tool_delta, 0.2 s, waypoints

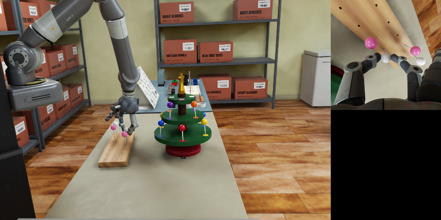R -214 488 1343, -14 98 13, -70 -19 69, 25, tips 0 -25 176, 30 125 157, 0 23 179, -30 124 157. Base. Camera 580, -1 28 96, 100 4 0

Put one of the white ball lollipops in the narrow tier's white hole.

R500500500500500501484t500503500i500499501m500496499r500501499 B500500500
